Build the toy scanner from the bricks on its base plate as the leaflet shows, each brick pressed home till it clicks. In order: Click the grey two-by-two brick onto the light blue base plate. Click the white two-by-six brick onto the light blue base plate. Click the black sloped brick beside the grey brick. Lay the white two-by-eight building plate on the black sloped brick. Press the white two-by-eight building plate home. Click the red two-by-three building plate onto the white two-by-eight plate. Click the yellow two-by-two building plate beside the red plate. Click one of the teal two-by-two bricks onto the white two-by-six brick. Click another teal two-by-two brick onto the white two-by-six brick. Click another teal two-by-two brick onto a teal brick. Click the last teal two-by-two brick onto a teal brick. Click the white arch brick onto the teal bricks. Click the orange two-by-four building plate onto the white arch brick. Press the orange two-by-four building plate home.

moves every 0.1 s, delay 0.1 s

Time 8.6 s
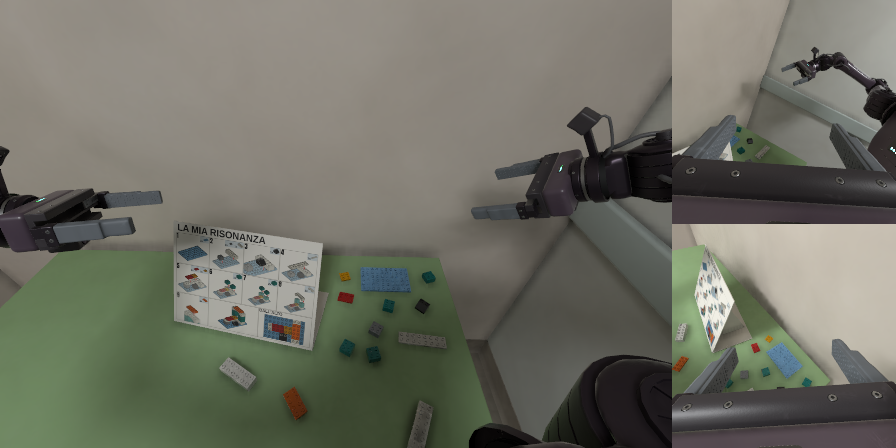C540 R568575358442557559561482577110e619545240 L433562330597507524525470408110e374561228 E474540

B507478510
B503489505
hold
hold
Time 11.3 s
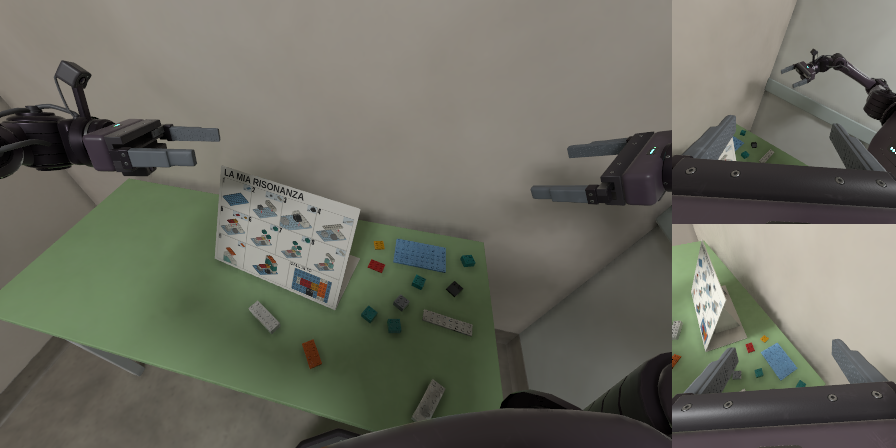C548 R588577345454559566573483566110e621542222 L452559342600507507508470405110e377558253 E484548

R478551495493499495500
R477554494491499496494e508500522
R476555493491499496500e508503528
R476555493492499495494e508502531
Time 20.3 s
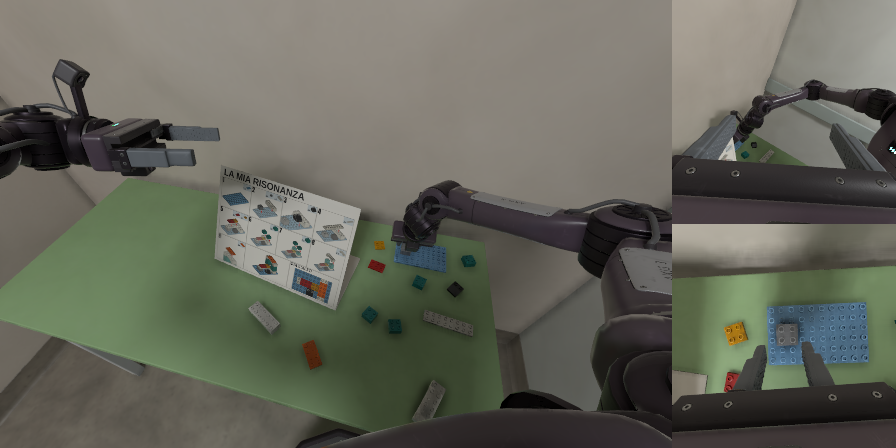C548 R551668377507592539599500483041e599573304 L453559341600507507508470405110e377558251 E484548

R473488441500485500500
R472490441500485500516
R468491443500485500500
R464491446500484500503
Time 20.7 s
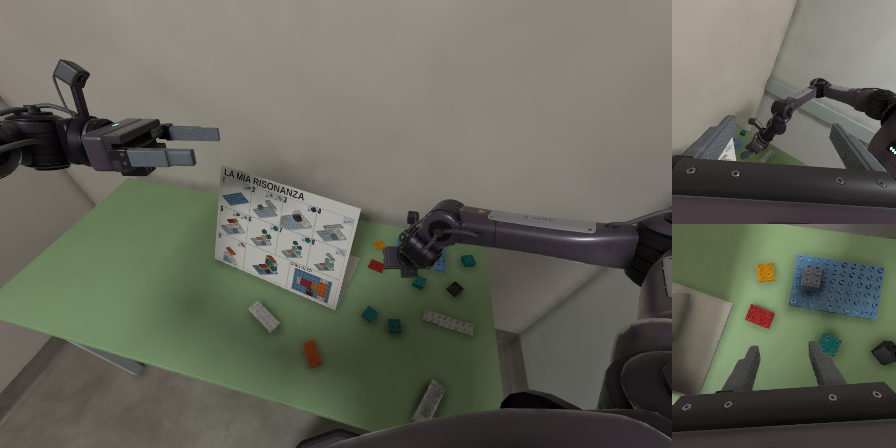C548 R538663352498592540600500506057e606571298 L453559341600507507508470405110e377558252 E484548

R457492451500483500500e492504507
R450495457500483500500e482509516
R444497467500483500500e471515522
R440499475500483501500e462517524
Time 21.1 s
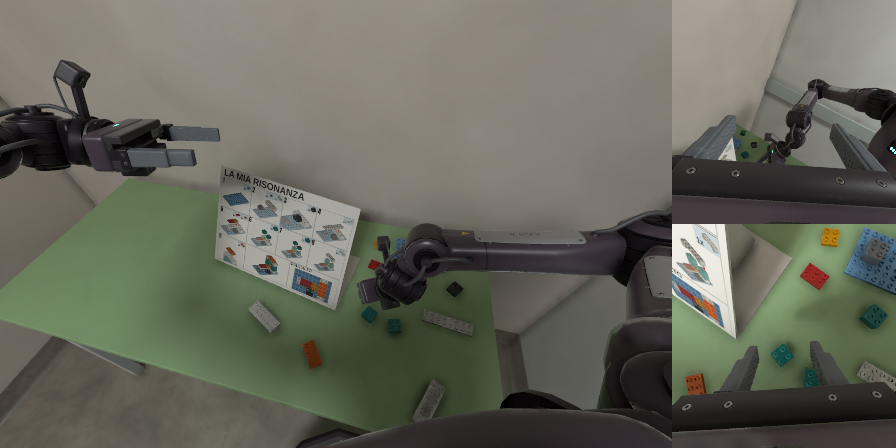C548 R517661334487591539595500532060e599575304 L453559342600507507508470405110e377558252 E484548

R437501483500484501500e455517525
R435502490501485500503
R435503494501485500500
R435504495500485501500
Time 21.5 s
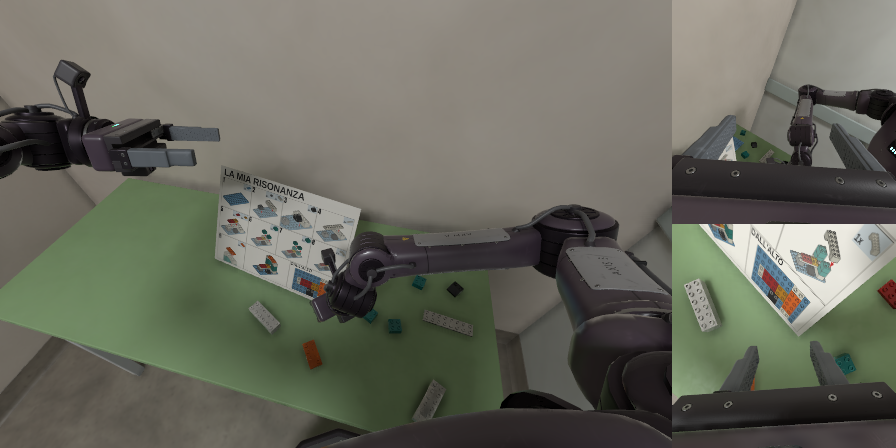C548 R489662329478591535585500553060e578582313 L453559341600507507508470405110e377558252 E484548

R435504495500485501500
R437505495500486501500
R445516498501488501500
R456527502501491501500
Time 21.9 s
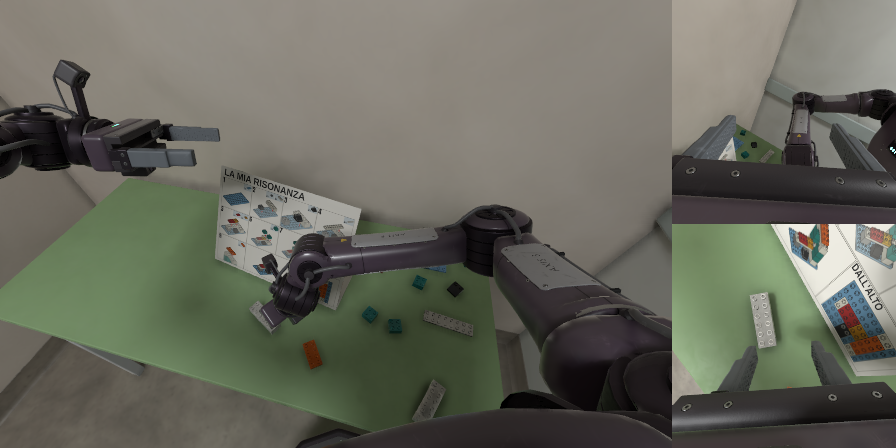C548 R461667327471591530572500570063e556586316 L453559341600507507508470405110e377558252 E484548

R474527504500495501500
R491521504500498501500
R500512502
hold
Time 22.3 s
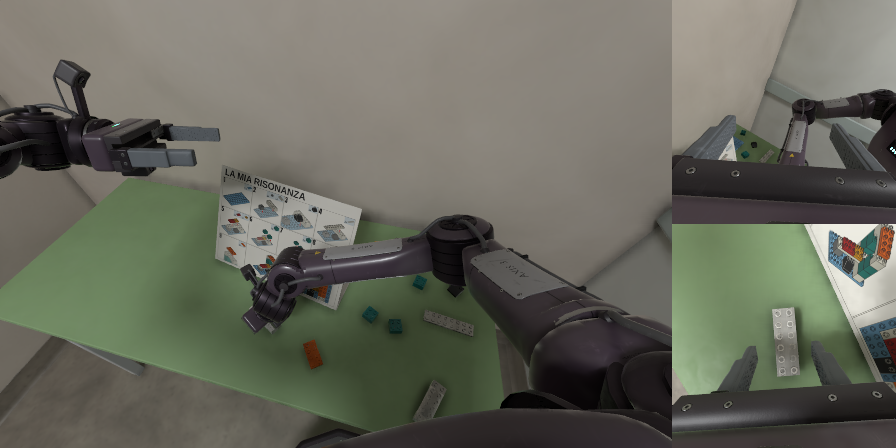C548 R454676329469591529568500573063e548589315 L453559341600507507508470405110e377558252 E484548

hold
hold
hold
hold
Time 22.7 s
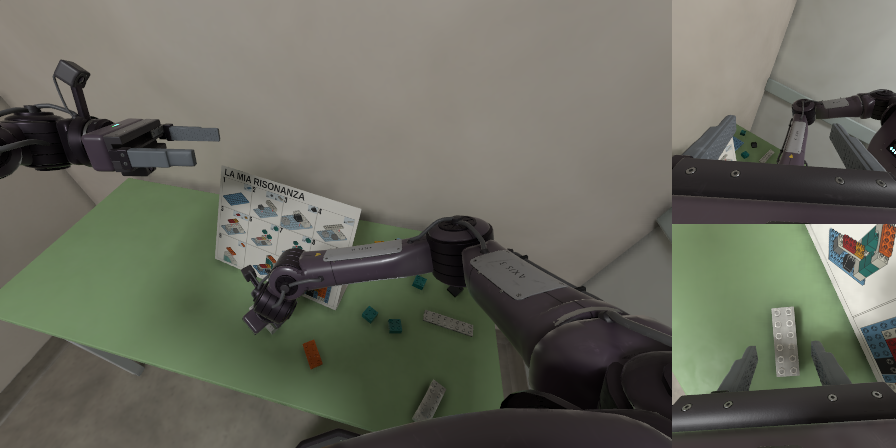C548 R454676329469591529568500573063e549589315 L453559341600507507508470405110e377558252 E484548

R502499500
hold
R502499499
hold
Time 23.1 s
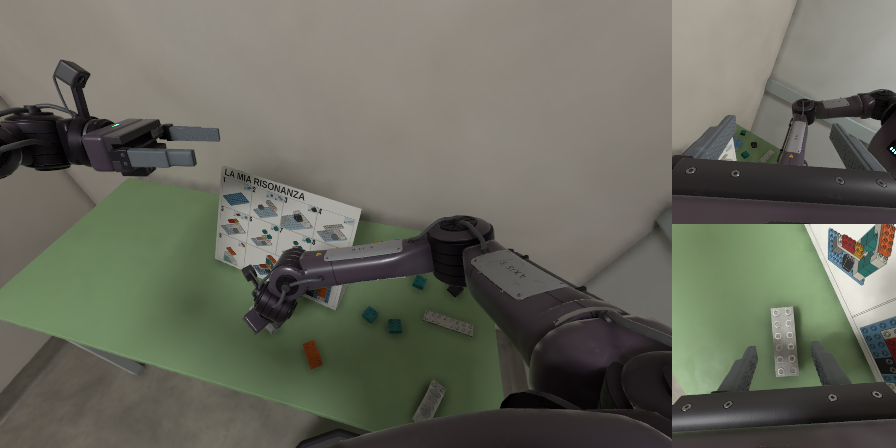C548 R454676329469591529568500573063e549589315 L453559341600507507508470405110e377558252 E484548

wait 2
R500504501500500500492
R498509503500500500484
R496514504
R496517505500499500500
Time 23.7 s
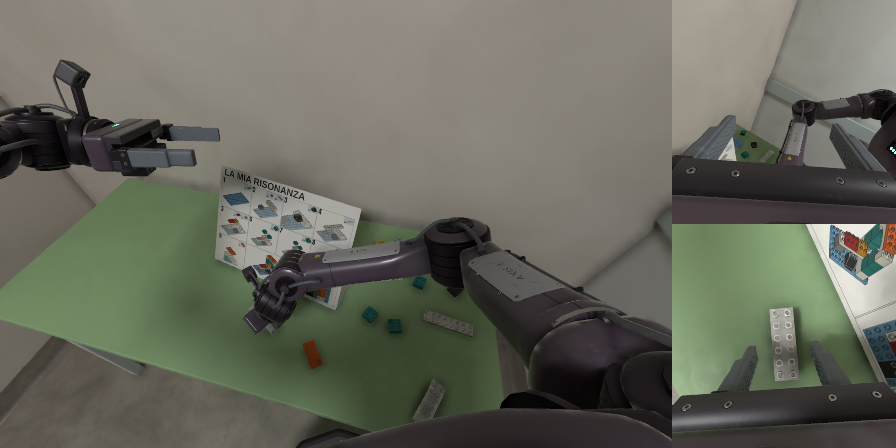C548 R453680330469591528568500573063e547590314 L453559341600507507508470405110e377558252 E484548

R497515504
R497509502
R499504501
R501501500500500500460
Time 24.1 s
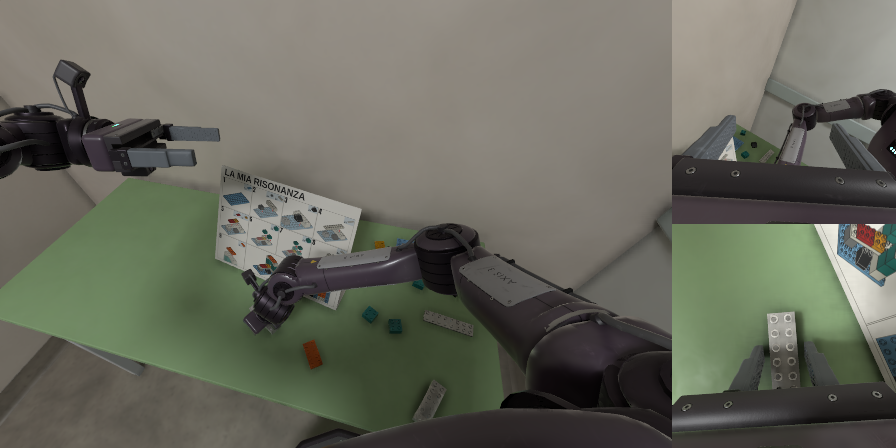C548 R451685332469591528568500574047e544592313 L453559341600507507508470405110e377558252 E484548

R501500499500500500460
R501500499500500500468
hold
R501498499
R501491499
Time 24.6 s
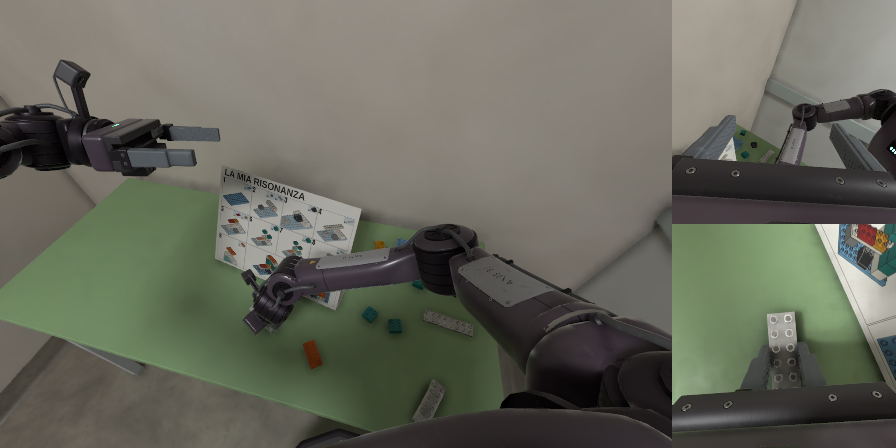C548 R451685332469591528568500574030e544592313 L453559341600507507508470405110e377558252 E484548

R502480500
R509465500501502500500
R518455500500504500500
R535459500500507500500
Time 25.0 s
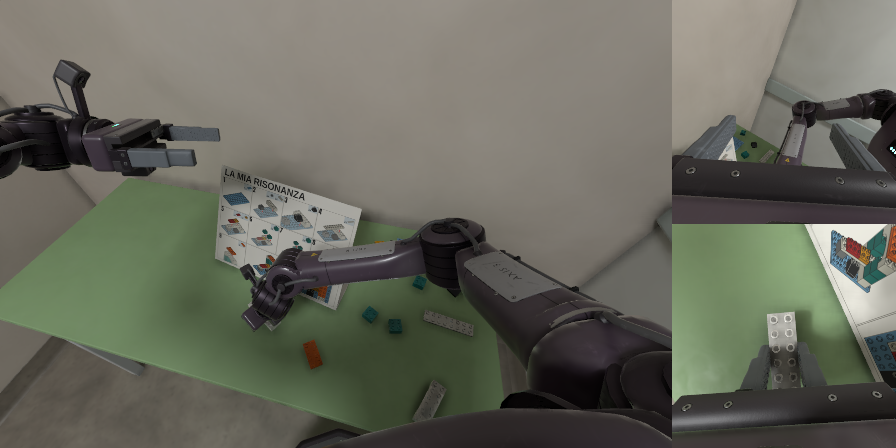C548 R454674332469591529569500572030e550587316 L453559341600507507508470405110e378558251 E484548

R551469500500511500500
R559475500500512500500e546487501
R561478500500513499500
R561480500500513499500
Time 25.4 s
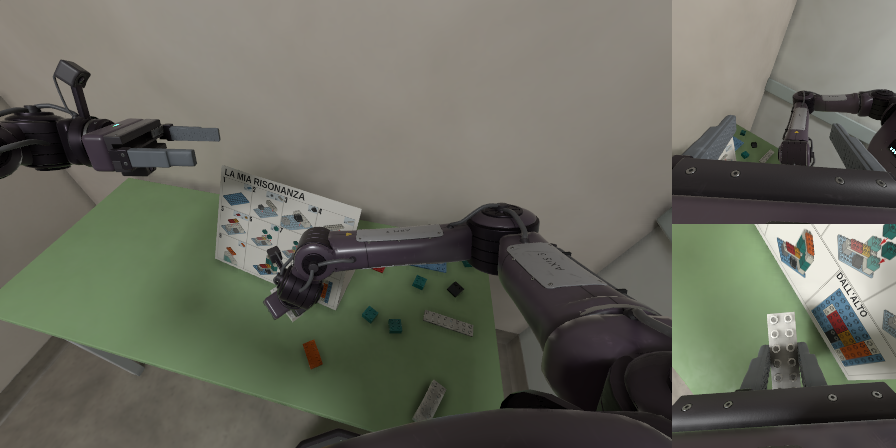C548 R472662332473590533578500563030e565583317 L453559341600507507508470405110e377558252 E484548

R561480500499513500500
R562480500500513500500
R562481502500513499500
R562484506500514499500
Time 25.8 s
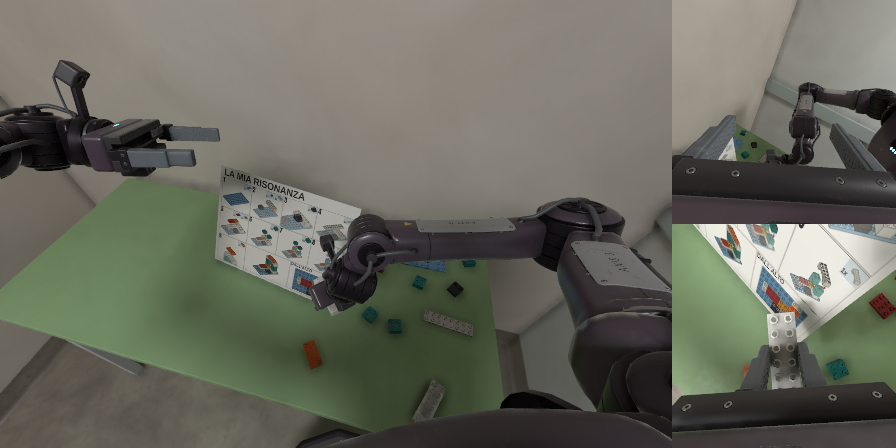C548 R501652332481590538590500544030e592575309 L453559341600507507508470405110e377558252 E484548

R562488511500514500500
R561493517500514500500
R559497523500514500500
R555502529500514500500
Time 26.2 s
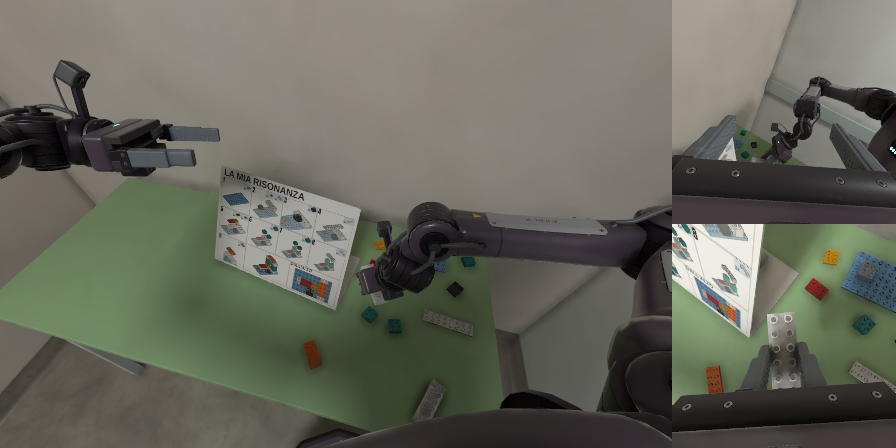C548 R528647338490591541597500524030e609567296 L453559341600507507508470405110e377558252 E484548

R552506534500514500500
R548510537500513500500
R546513540500513500500
R544515541500513499500e499499504
